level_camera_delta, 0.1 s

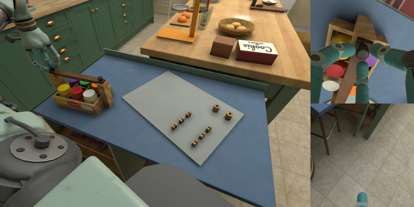R 508 325 -138, -2 57 82, 99 15 -8, 142, tips 0 -82 147, 71 41 147, -71 41 147. L -445 355 563, 1 100 0, -54 1 84, 22, tips 0 20 147, 17 -9 147, -15 -9 147. Base. Head 38 46. Camera 524, 0 72 69, 100 0 0

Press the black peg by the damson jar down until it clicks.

R500500500m500500500 L501471499501500501525t500516500i514492500m485491500 B500500500
